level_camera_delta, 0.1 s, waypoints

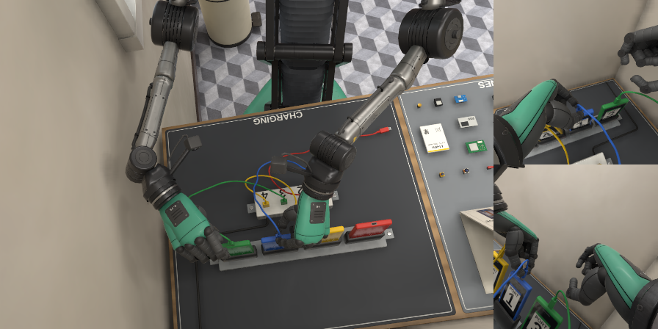R -119 771 122, 48 78 -41, 39 -61 -69, 13, tips 18 27 107, 17 66 108, 6 43 74, -10 40 66, -22 39 59. L -13 833 156, -52 85 -7, -16 -1 99, 0, tips 17 -37 124, 17 -54 126, 6 -45 62, -10 -43 56, -22 -41 51. Base. Camera 1021, -9 93 35, 100 10 0

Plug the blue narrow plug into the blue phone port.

R500501500500500500499t500500500i500500500m500500500r500500500l501500499 L500504500500496500500t502490497i501511496m500500500r500500500l500500500 B500500500
